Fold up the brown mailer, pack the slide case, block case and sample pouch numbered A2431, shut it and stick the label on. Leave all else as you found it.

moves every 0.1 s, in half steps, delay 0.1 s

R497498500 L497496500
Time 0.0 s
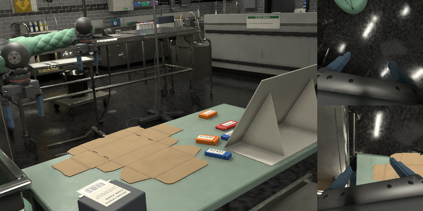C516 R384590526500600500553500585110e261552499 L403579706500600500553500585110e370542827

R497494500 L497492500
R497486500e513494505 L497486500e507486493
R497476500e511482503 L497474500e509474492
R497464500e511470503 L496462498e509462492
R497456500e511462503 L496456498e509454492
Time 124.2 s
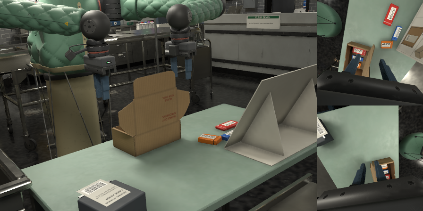C516 R453569510499600501436498577026e334491550 L518569564499600501568501426055e563507683

hold
hold
hold
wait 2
L496496501
hold
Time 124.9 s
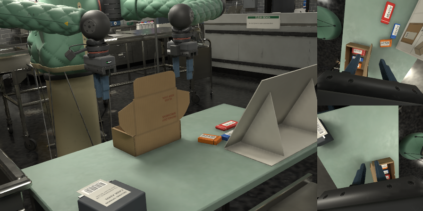C516 R453569510499600501436498577026e334491550 L518569564499600501565501424055e563507683

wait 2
R530502524497498500503 L499518501499502499473
R560512548 L499542501
R569534556e579532507 L500556503
R555550542499498499500e568538506 L500554500
R530562524e548544505 L497546500
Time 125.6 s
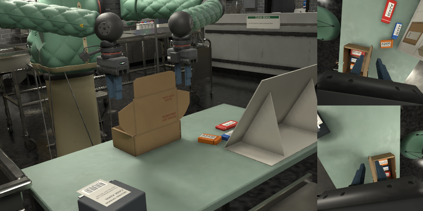C516 R463573517499600500436499576029e343493550 L518577564500600500565500424028e562511683

R504562507e532548503 L493534501
R493536501e521534502 L493516501
R494510503
hold
hold
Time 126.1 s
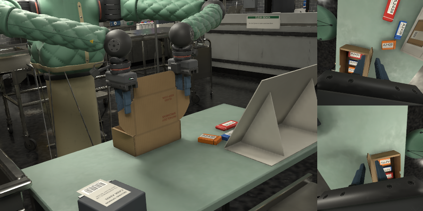C516 R467585520500600500435500576029e346498550 L518585564499600500565500424028e562514682

R500502503500500503471 L499500501501500499472
hold
hold
R499500501 L497498503
hold
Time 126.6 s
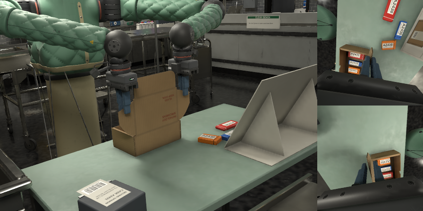C516 R467585520500600501435499576008e347499550 L518585564499600500565500424002e562514682

hold
R497500503
hold
R497500503497502503500 L497498503501498499500
R494500505497514503500 L494498505501486499500
R492500510497528503500 L491498508501472499500
R489500512497536503500 L490498509501464499500
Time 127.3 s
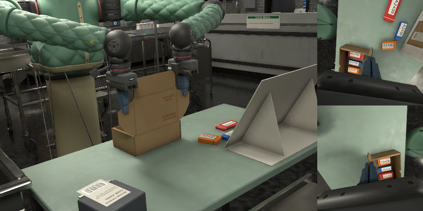C516 R467585520501600501438500579002e346499550 L518585564499600500568500427002e562515683

R491500514497538503500e517504504 L487498509501462499500e494504487
R492500512498538504500e518502502 L487498509501462499500e494502484
R492500512500536503500e521504502 L487498506501462499500
R494500514500538503500 L487498506501462499500
R494500514500538503500 L486498505501464499500
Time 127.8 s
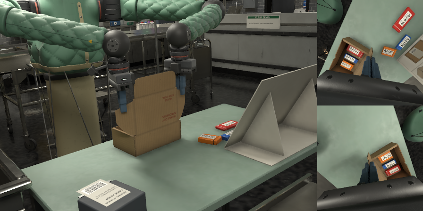C516 R466585523501600500468500595002e344497550 L516585566500600499589500454002e562514684

R494500514500536503500 L486498505501464499500
R495500515500536503500 L486498505503462500500
R495500515500538503500 L484498503503462500500
R496500514500538503500e520502504 L484498503501464499500
R496500514500538503500 L486498502501464499500e491502478
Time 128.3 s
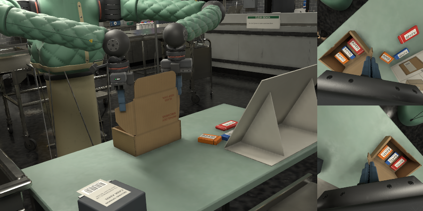C516 R465585526501600500501500600002e343497550 L513585567500600500599500486002e562516683

R498500515500536503500 L484498501500464500500
R499500514500536503500 L486498499500462500500
R499500514501538501500 L486498499500462500500
R501500513501536501500 L486498499501464501500
R501500513501536501500 L486498496500464500500
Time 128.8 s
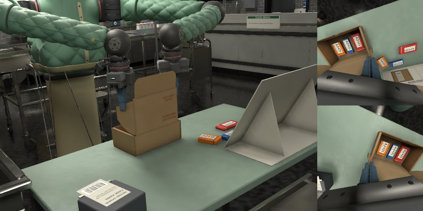C516 R466585529501600499532500595002e344495550 L510585567500600500599500517002e562516682

R502500514501538501500e525504504 L486498496500464500500
R504500513501538501500 L486498496500464500500e488508475
R504500513501536501500 L487498495500464500500e488506475
R504500510501536501500 L487498495500464500500e488504475
R505502512500538500500 L487498495500464500500e490512480
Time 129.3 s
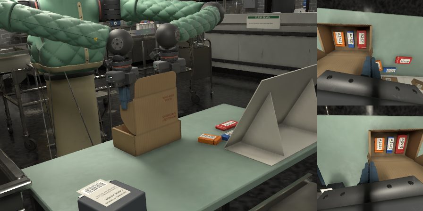C516 R467585532500600499562500579002e346493551 L507585566501600500587500549002e561517680

R504502510499536499500 L487498495499466499500e490512480
R495506515492522491500 L486504505490478492500
R486512518482508484500 L482508513481492485500
R481516520477502480500 L481512520477498480500
R479516519477500480500 L481512520478500479500
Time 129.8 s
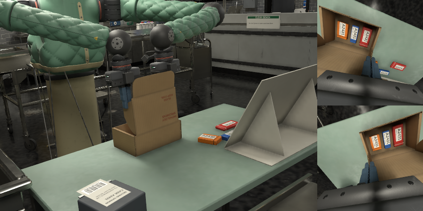C516 R468586535507599491580500560002e343491550 L504586566507599492572501570002e561517681

R481518517478500479500 L484514518478500479500
R482520516478500479500 L485516516476500479500
R482520516477500480500 L484516515476500479500e500512503
R482522516477502480500 L484518515476500479500
R484522515478502479500e480534496 L485518513478500479500
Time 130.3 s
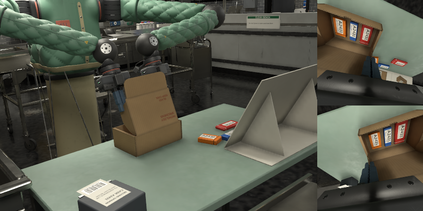C516 R464590540526591469580498561002e332492550 L500591571526591469572503570002e563520685

R485524513478500479500e485540498 L487520515478500479500
R487524512478500479500 L487520512477500480500
R488526511476500479500 L489522512476500479500
R490524509477500480500 L490520509476500479500e489530491
R488526508478500479500 L490522509476500479500e486532488
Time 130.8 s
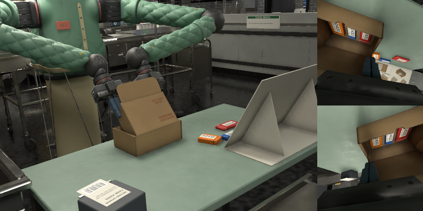C516 R461596543541577451579496561002e324503549 L497596574541578452573504569002e562526686

R491526508477500478500 L491522508476500479500e485532484
R491526508478500479500 L493522507477500480500
R494514505486500488500 L494512505486500488500
R496504501
hold
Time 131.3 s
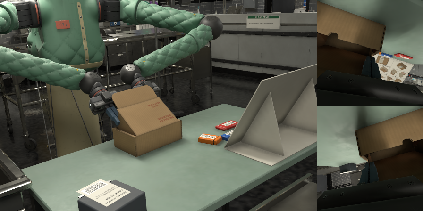C516 R459603545554556437578495562002e319519550 L495603576554556437574505568002e560534685

hold
L497496500500500500540
L497496500500500500540
L497496500500500500540
L499498501500500500540
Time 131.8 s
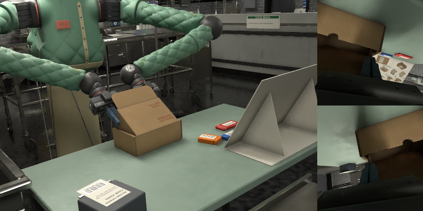C516 R459603545554556437578495562002e319519550 L495603576554556437574505567014e560534685

L499498501500500500540
L499496501500500500540
L497496500500500500540
L496496501500500500528
L497498503
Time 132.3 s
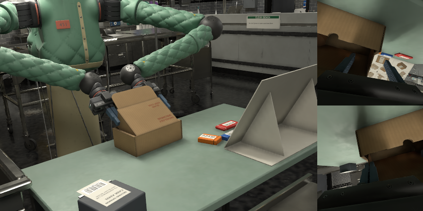C516 R459603545554556437578495562002e319519550 L495603575554556437574505567092e560534685

L499498501
L491486517
L475466544e505492509
L487460569e515484532
L523468582e528480569
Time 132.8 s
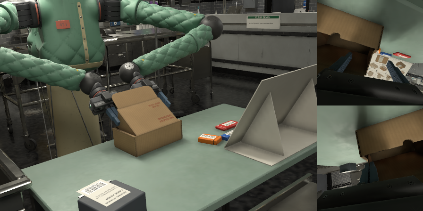C516 R459603545554555436578495562002e319519550 L493600580554556437574505567101e561533686

L550476573501506501500e535472598
L557478548505514506500e535460604
L546476518508522512500e525454588
L525476486511528515500e517456557
L513476467512532513500e510458532
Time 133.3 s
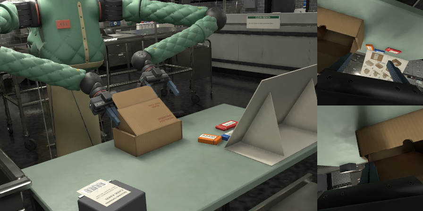C516 R459603545554556436578496562002e319519550 L504593594545560434580507560101e569524710

L509476462513534515500
L507474466513532515500
L509472468513532515500
L509474468512534516500
L510474467512534516500
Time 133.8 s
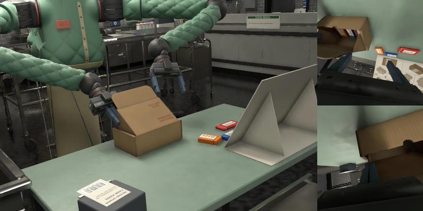C516 R459603545554555437578495562002e318519550 L507587585515573433593512535101e572512719

L509472468513532515500e501454483
L507472469513532515500e500456473
Re508504500 L507472469511532515500e497464470
L510474469512532516500
L503480468513532515500
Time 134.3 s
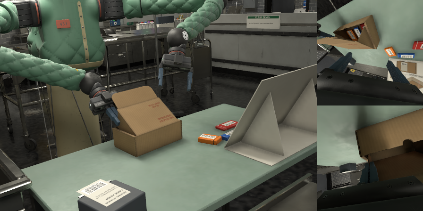C516 R459603545554555437578495562002e319519550 L511581576485580442597524507101e572501717

L493490466513534515500
L482504462513534515500
L477510459513534515500
L472514458512534516500
L471514459512532516500
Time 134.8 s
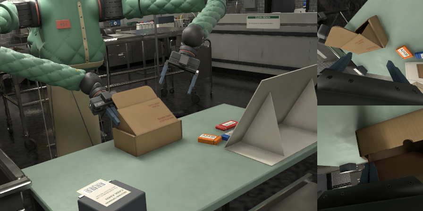C516 R459603545554555437578495562002e318519550 L510580567460582459592536485101e569502704

L472514460511532515500
L475512461511532515500
L475514461512532513500e460540399
L475514458513534515500e451536393
L477514459512532513500
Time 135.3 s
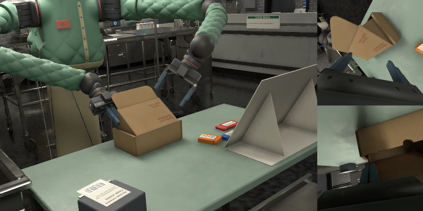C516 R459603545554555437578495562002e318519550 L503585554438577487575554461101e562512683

L477514459513532515500
L478514461512532513500
L478516464512532513500
L468528483511528512500
L457548512507518507500e454542447
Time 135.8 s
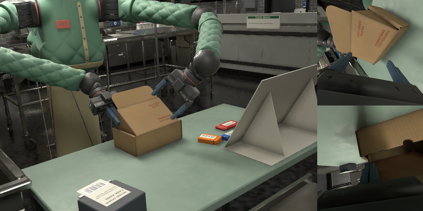C516 R459603545554555437578495562002e319519550 L497590543428568517553568449101e547521658

L457556533503508503500e480536481
L467544535e489530491
L482526525
L491510511
hold
